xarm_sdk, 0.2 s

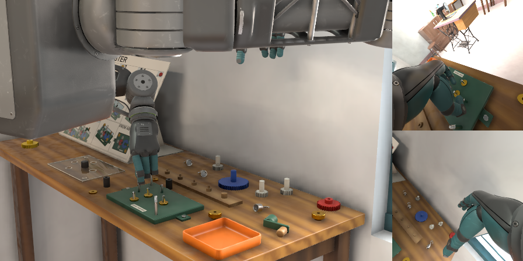R 515 -131 1134, 0 0 -100, 100 0 0, 96, tips 15 -12 123, 21 106 124, 4 106 125, -13 107 122. L 423 105 841, 0 0 -100, 73 68 0, 18, tips 17 -24 107, 17 -71 108, 7 -43 74, -10 -40 66. Base. Camera -546 -700 1278, 80 54 -24, 56 -83 -1
right.set_servo_cartesian([514.6, -130.6, 1134.2, 179.9, 0.0, 90.0])
right.set_gripper_position(850)
right.move_thumb(14.9, -12.0, 123.1)
right.move_index(21.1, 105.6, 124.2)
right.move_middle(3.9, 106.3, 125.3)
right.move_ring(-12.5, 106.7, 121.6)
left.set_servo_cartesian([422.6, 105.3, 841.3, 179.9, 0.0, 133.0])
left.set_gripper_position(163)
left.move_thumb(17.0, -23.7, 106.5)
left.move_index(16.7, -71.2, 107.7)
left.move_middle(6.6, -43.1, 73.6)
left.move_ring(-9.8, -40.4, 66.0)
base.move(0.0, 0.0, 0.0)

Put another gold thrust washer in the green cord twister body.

right.set_servo_cartesian([514.0, -129.6, 1134.0, 180.0, 0.0, 90.0])
left.set_servo_cartesian([414.9, 157.6, 848.1, 179.9, -0.1, 141.1])
left.set_gripper_position(158)
left.move_thumb(17.0, -23.4, 106.9)
left.move_index(16.6, -69.9, 107.7)
left.move_middle(6.6, -43.4, 73.4)
left.move_ring(-9.8, -40.4, 66.3)
